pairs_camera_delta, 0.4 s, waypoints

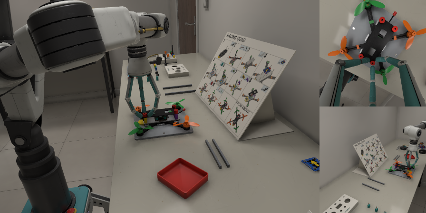R -53 23 833, 8 90 42, 14 41 -90, 21, tips 0 -17 199, 15 8 200, -15 8 200. Base. Camera 428, -8 -90 -42

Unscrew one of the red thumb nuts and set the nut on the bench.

position x=+0 y=+1 z=+0 rotation rx=+5.1 ry=+57.2 rz=+26.6 grip=-1 thumb thumb_x=+0 thumb_y=+0 thumb_z=+0 index index_x=+0 index_y=+0 index_z=+0 middle middle_x=+0 middle_y=+0 middle_z=+0 | base forward=+0 left=+0 turn_left=+0.0
